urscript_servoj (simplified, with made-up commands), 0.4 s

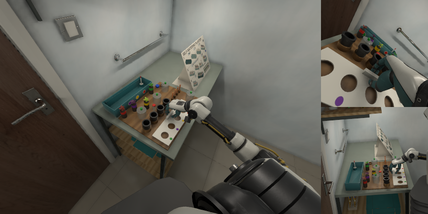R joints -4 47 115 58 -49 -13, 466 -327 42, 23 12 -97, 85 46 26, 20, tips 15 29 125, 23 64 125, 6 65 125, -10 40 66, -21 39 59. Torso joints 324. Base. Head -28 45. Camera 87 -43 623, 59 -33 -74, -47 -88 2
servoj([-0.0757, 0.8203, 2.0003, 1.0088, -0.8486, -0.2353])
rq_move(201)
set_thumb([0.015, 0.029, 0.125])
set_index([0.023, 0.064, 0.125])
set_middle([0.006, 0.065, 0.125])
set_ring([-0.010, 0.040, 0.066])
set_little([-0.021, 0.039, 0.059])
set_torso([0.324])
set_base([0.000, 0.000, 0.0000])
set_head([-0.4886, 0.7864])

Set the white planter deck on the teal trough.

servoj([-0.1015, 0.8521, 2.0101, 1.0212, -0.8180, -0.2215])
rq_move(203)
set_index([0.023, 0.063, 0.125])
set_ring([-0.010, 0.040, 0.065])
set_base([0.000, 0.000, -0.0001])
